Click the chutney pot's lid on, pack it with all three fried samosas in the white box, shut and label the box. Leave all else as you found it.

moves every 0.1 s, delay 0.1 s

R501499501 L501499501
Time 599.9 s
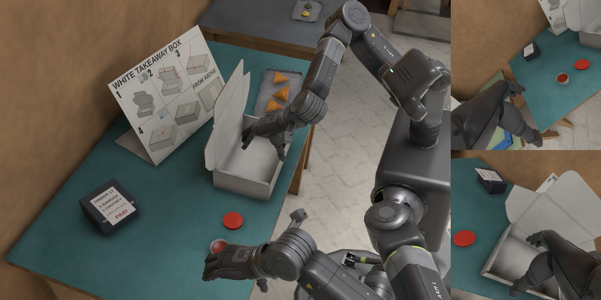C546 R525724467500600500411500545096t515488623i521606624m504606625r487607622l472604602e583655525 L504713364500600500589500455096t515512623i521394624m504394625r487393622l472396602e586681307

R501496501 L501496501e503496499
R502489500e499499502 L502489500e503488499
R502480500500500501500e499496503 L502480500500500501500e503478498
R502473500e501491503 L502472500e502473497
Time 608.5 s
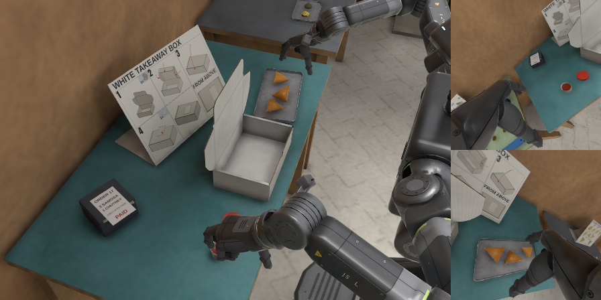C546 R557713557500600500432500573096t515488623i523606624m506606625r490540567l479539560e650656562 L504688364500600500589500455096t515512623i523394624m506394625r490460566l479461561e585652304

L493519507500498497500e485512499
L489527511500497496500e477517500
L487536516500497495500e469521503
L486543522499497494500e463526505
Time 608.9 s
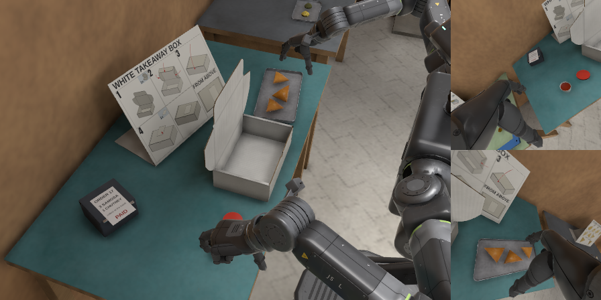C546 R558713557500600500432500573096t515488623i523606624m506606625r490540567l479539560e650656562 L501696367504600500590497457096t515512623i523394624m506394625r490460566l478461560e580655304

L486548529499497495500e458530509
L487551536498497496500e455532513
L489552543498498497500
R500500501 L493553548497499498500
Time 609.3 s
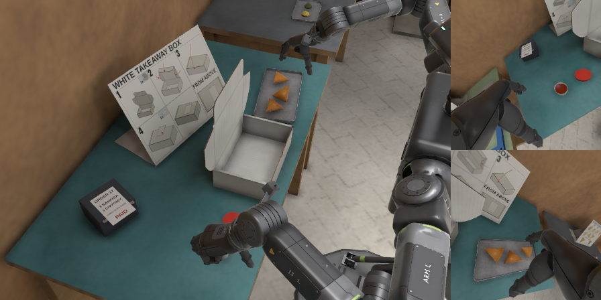C546 R557713557500600500432500573096t515488623i523606624m506606625r490540567l479539560e650656562 L496715379511599499591489461096t515512623i523394624m506394625r490460566l478461560e564667307

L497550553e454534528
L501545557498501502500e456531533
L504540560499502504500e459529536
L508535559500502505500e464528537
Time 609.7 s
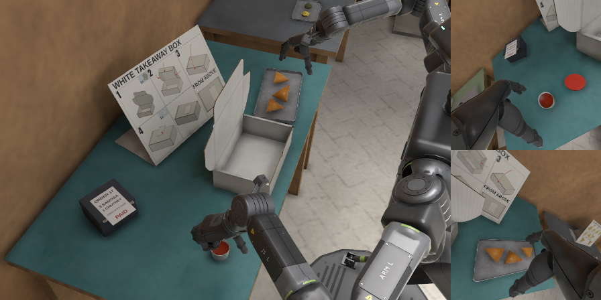C546 R557713557500600500432500573096t515488623i523606624m506606625r490540567l479539560e650656562 L495737403511599496591488461096t515512623i523394624m506394625r490460566l478461560e542683321

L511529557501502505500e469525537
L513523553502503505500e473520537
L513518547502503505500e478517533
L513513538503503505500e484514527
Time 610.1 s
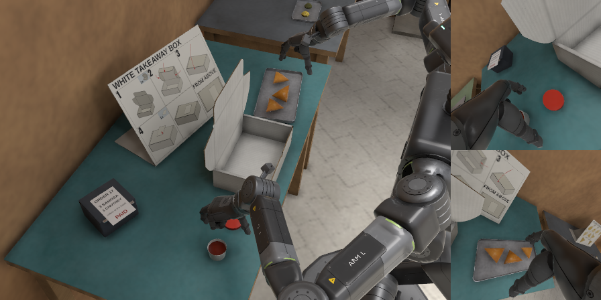C546 R557713557500600500432500573096t515488623i523606624m506606625r490540567l479539560e650656562 L499747424505600497590495457096t515512623i523394624m506394625r490460566l478461560e531691336

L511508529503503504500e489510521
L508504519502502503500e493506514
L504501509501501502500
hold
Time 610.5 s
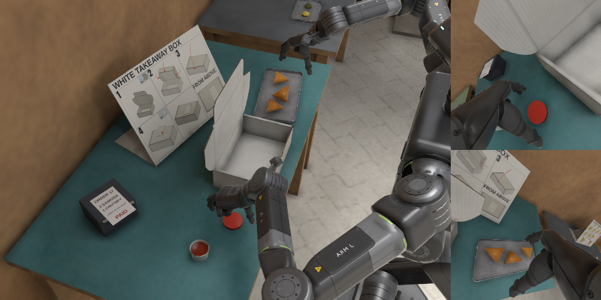C546 R557713557500600500432500573096t515488623i523606624m506606625r490540567l479539560e650656562 L502750433500600500589500455096t515512623i523394624m506394625r490460566l478461560e527694342

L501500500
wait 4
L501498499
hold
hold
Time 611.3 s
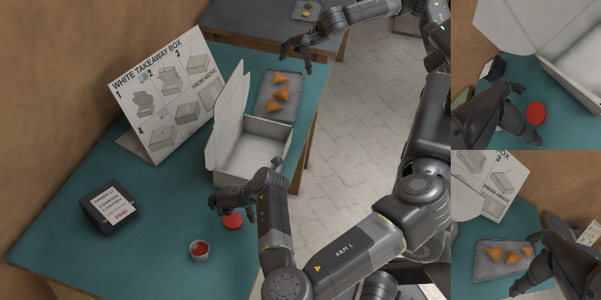C546 R557713557500600500432500573096t515488623i523606624m506606625r490540567l479539560e650656562 L502750433500600500589500455096t515512623i523394624m506394625r490460566l478461560e528694342

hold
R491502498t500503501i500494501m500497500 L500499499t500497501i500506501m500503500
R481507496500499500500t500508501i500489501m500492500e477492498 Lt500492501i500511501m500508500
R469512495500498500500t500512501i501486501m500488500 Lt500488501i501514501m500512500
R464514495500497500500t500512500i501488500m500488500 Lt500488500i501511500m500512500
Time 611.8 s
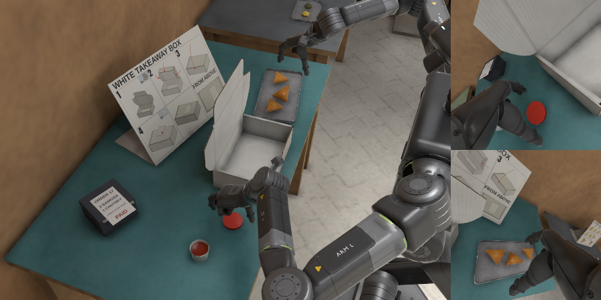C546 R554714557500600500431500573095t515491624i523599625m506603625r490540567l479539560e646655562 L503749433500600500589500455095t515509624i523401625m506397625r490460566l478461560e528694342

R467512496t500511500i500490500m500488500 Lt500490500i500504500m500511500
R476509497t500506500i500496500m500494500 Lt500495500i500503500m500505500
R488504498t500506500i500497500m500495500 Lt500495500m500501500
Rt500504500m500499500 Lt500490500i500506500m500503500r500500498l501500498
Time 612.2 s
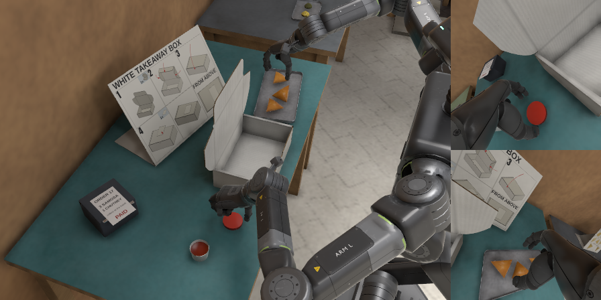C546 R540720555501600500429501571066t515506624i524586626m506588625r490540567l479539560e632654560 L502750433500600500589500455069t515495624i524411626m506411625r490460566l478461560e528694342

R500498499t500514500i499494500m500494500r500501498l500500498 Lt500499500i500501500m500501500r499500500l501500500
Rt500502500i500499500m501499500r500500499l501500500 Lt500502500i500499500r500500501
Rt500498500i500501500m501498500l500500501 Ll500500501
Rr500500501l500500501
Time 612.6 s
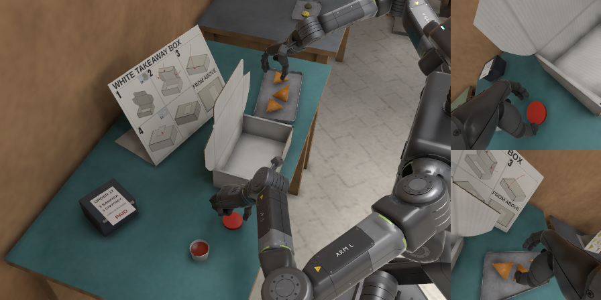C546 R540720555500600500429500571055t515513624i523582626m506585625r490540565l479539559e632654560 L502750433500600500589500455065t515493624i524413626m506412625r490460566l479461560e528694342

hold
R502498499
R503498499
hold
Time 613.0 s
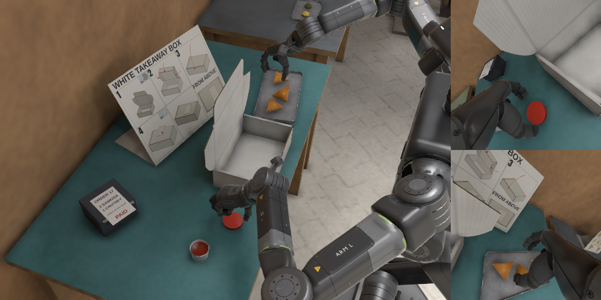C546 R540720555500600500429500571060t515509624i524584626m507584625r490540566l478539560e632654560 L502750433500600500589500455066t515494624i524412626m506412625r490460566l479461560e528694342

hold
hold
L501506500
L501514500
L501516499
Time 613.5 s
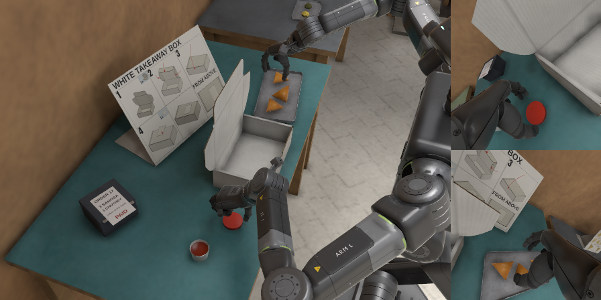C546 R540720555500600500429500571060t515509624i524584626m507584625r490540566l478539560e633654560 L502751433500600500589500455066t515494624i524412626m506412625r490460566l479461560e528695342

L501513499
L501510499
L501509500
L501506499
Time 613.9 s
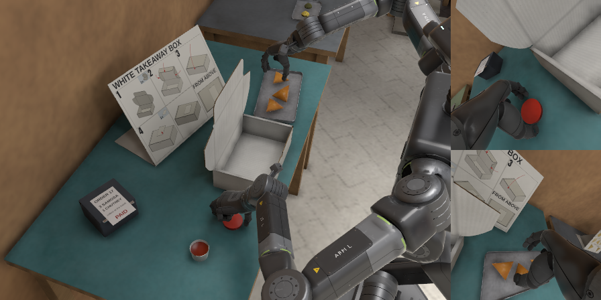C546 R540720555500600500429500571060t515509624i524584626m507584625r490540566l478539560e633654560 L502757433500600500589500455066t515494624i524412626m506412625r490460566l479461560e528698343

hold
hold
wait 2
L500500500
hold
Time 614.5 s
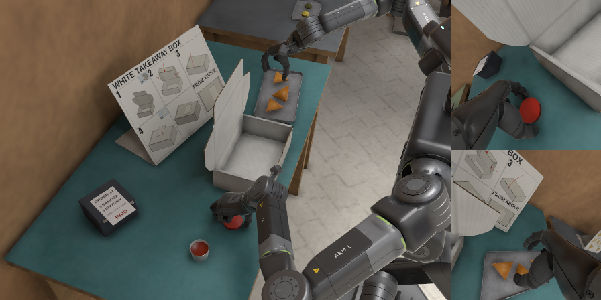C546 R540720555500600500429500571060t515509624i524584626m507584625r490540566l478539560e633654560 L502758433500600500589500455066t515494624i524412626m506412625r490460566l479461560e529698342

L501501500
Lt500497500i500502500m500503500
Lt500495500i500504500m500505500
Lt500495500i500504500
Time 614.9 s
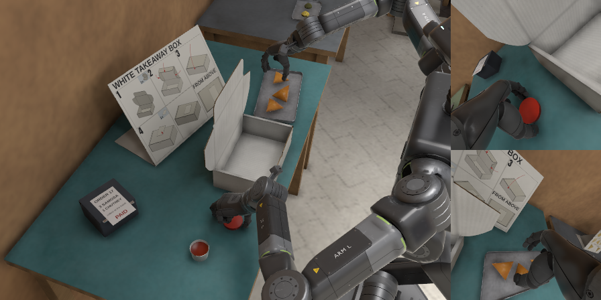C546 R540720555500600500429500571060t515509624i524584626m507584625r490540566l478539560e633654560 L502758433500600500589500455064t515492624i524413626m506413625r490460566l479461560e528698343

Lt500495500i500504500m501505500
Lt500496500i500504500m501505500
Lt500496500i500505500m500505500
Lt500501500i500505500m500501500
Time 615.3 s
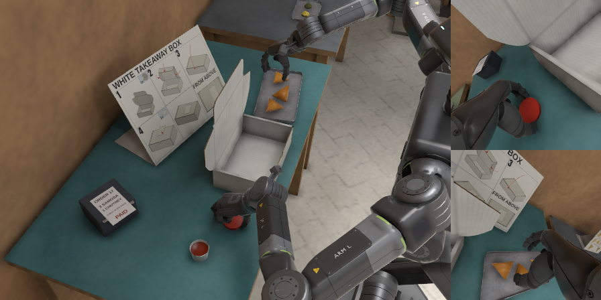C546 R540720555500600500429500571060t515509624i524584626m507584625r490540566l478539560e633654560 L502758433500600500589500455054t515488624i524419626m506419625r490460566l479461560e529698343

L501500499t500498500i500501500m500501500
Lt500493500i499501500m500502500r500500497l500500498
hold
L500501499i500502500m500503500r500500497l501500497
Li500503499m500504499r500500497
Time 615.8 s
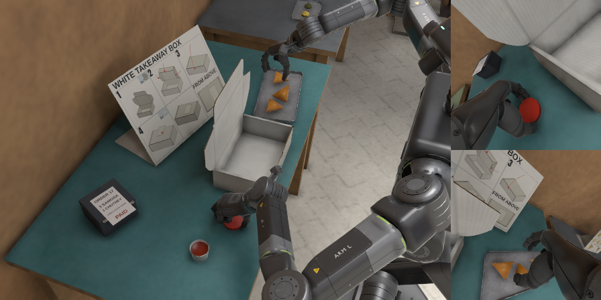C546 R540719555500600500429500571060t515509624i524584626m507584625r490540566l478539560e633654560 L502758433500600500589500455053t515487625i523419626m506419625r490460564l479461558e529698343

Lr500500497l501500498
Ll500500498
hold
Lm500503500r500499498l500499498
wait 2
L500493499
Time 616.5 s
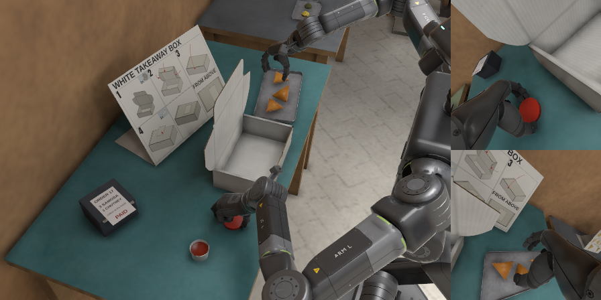C546 R540720555500600500429500571060t515509624i524584626m507584625r490540566l478539560e633654560 L502758433500600500589500455053t515487625i524419625m506420625r491459559l479460554e529698343

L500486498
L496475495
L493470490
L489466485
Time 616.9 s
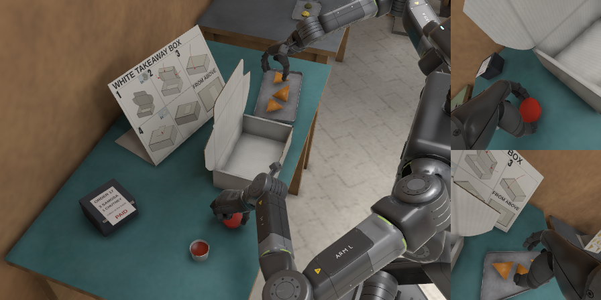C546 R540720555500600500429500571060t515509624i524584626m507584625r490540566l478539560e633654560 L501751431500600500589500455053t515487625i524419625m506420625r491459559l479460554e529695340

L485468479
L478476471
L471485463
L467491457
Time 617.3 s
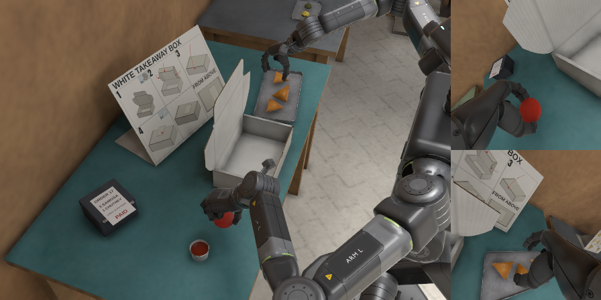C546 R540720555500600500429500571060t515509624i524584626m507584625r490540566l478539560e633654560 L492742420500600500589500455053t515487625i524419625m506420625r491459559l479460554e533688332

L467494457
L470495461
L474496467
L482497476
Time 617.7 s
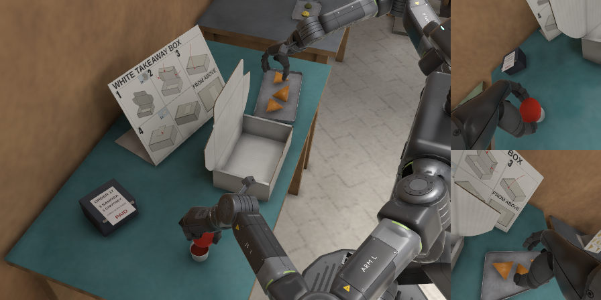C546 R540719555500600500429500571060t515509624i524584626m507584625r490540566l478539560e633654560 L480740405500600500589500455053t515487625i524419625m506420625r491459559l479460554e539684324

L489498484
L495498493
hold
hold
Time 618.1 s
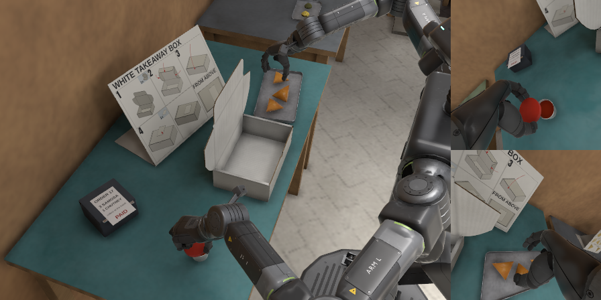C546 R540719555500600500429500571060t515509624i524584626m507584625r490540566l478539560e633654560 L477739401500600500589500455053t515487625i524419625m506420625r491459559l479460554e540683323

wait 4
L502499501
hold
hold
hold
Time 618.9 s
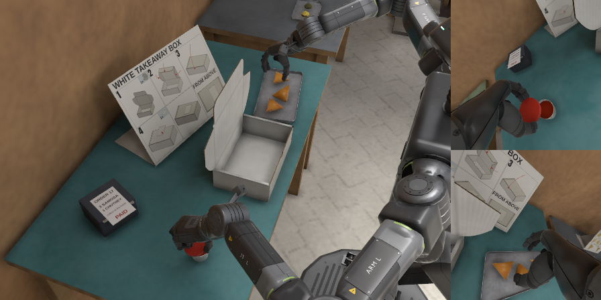C546 R540719555500600500429500571060t515509624i524584626m507584625r490540566l478539560e633654560 L477739401500600500589500455053t515487625i524419625m506420625r491459559l479460554e540683323

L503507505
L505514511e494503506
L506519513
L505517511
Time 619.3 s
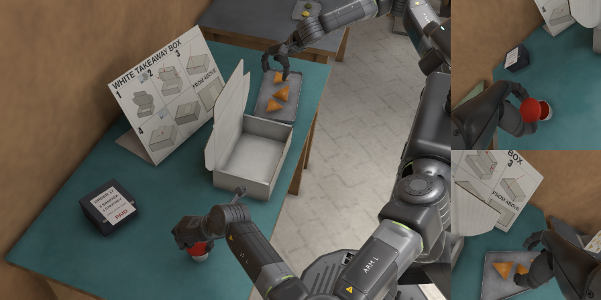C546 R540720555500600500429500571060t515509624i524584626m507584625r490540566l478539560e633654560 L478744404500600500589500455053t515487625i524419625m506420625r491459559l479460554e538684325

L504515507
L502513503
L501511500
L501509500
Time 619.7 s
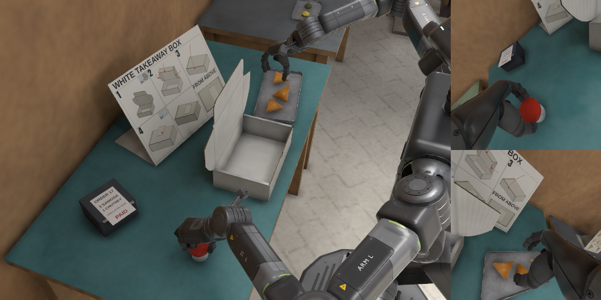C546 R540719555500600500429500571060t515509624i524584626m507584625r490540566l478539560e633654560 L479750406500600500589500455053t515487625i524419625m506420625r491459559l479460554e537686326

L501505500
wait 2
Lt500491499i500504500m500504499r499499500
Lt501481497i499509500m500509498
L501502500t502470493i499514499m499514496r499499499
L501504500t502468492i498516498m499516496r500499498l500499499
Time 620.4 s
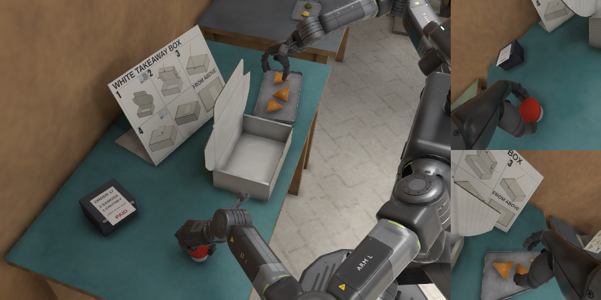C546 R540719555500600500429500571060t515509624i524584626m507584625r490540566l478539560e633654560 L479751406500600500589500455052t515486625i524420625m506420625r490459559l479460554e537687326

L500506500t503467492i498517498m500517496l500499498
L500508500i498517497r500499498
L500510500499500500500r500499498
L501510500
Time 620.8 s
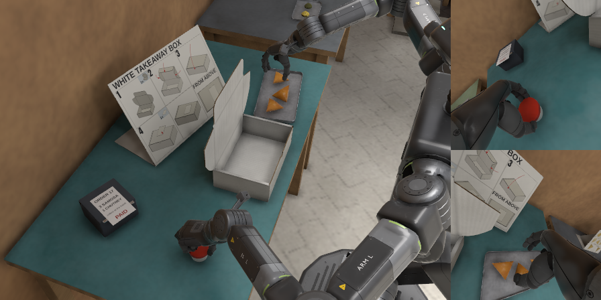C546 R541719555500600500429500571060t515509624i524584626m507584625r490540566l478539560e633654560 L479752406499600500589501455050t515486624i524421625m506421625r490457557l478459552e537687327

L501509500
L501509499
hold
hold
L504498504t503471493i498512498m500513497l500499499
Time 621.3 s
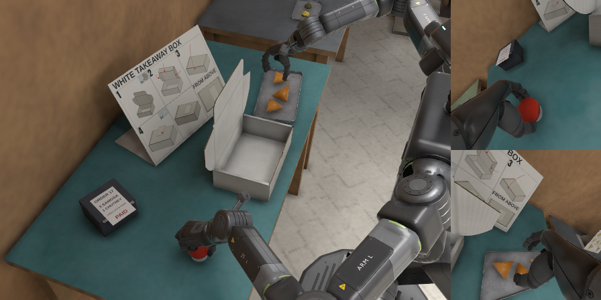C546 R541719555500600500429500571060t515509624i524584626m507584625r490540566l478539560e633654560 L479753406499600500589501455050t515486624i524422625m506422625r490457556l478459552e537688327

L509488509500501499500t502475495i498511499m500511498
L517477520500503499500t502480496i498509499m500509498
L524469529500504500500t501484498i499507500m501508499
L529469536500504500500
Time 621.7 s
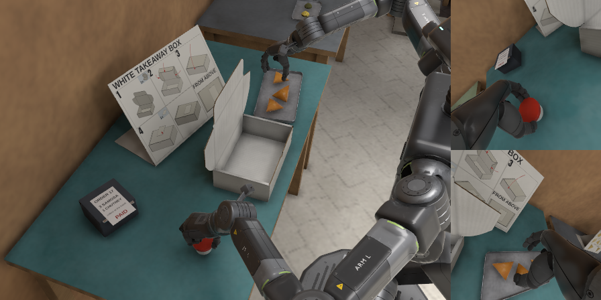C546 R540719555500600500429500571060t515509624i524584626m507584625r490540566l478539560e633654560 L484746413500600500588500452051t515486624i524420625m506420625r490457556l478458551e536687328

L531472539500505501500e485499518
L531475539500506500500
L531477540500506500500
L529479541500507500500
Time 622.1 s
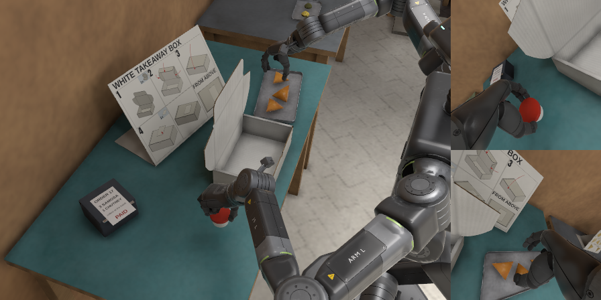C546 R540719555500600500429500571060t515509624i524584626m507584625r490540566l478539560e633654560 L495737426499600500585500447051t515486624i524420626m507420626r490457556l478458551e531687334

L529479542500508500500
L528480543500509500500e480499536
L527481544500510500500
L525485545500512500500
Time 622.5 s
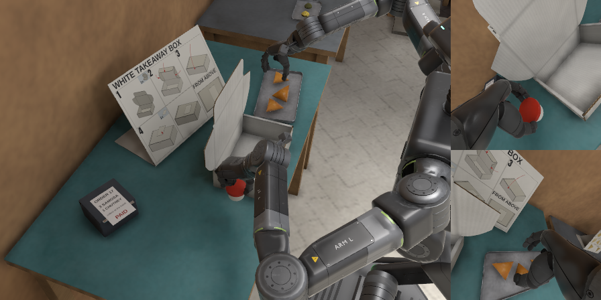C546 R540719555500600500429500571060t515509624i524584626m507584625r490540566l478539560e633654560 L507729445499600500577501436051t515486624i524420626m507420626r490457556l478458551e522688351

L524490546500514499500
L523497547500516499500
L522505547501517500500e491505541
L522516545501517500500e495510539
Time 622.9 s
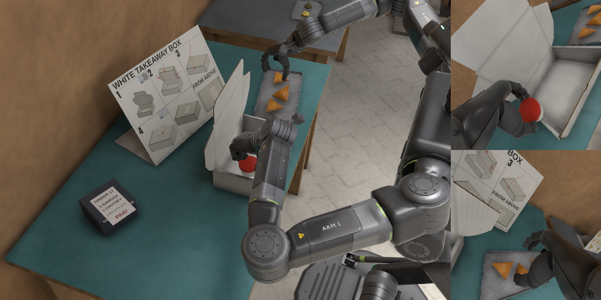C546 R540720555500600500429500571060t515509624i524584626m507584625r490540566l478539560e633654560 L515727461500600499565499424051t515486624i524420626m507420626r490457556l478458551e518689363

L521523542501516500500e498513536
L521528537500515500500
L519530532501513500500
L514528523501509500500
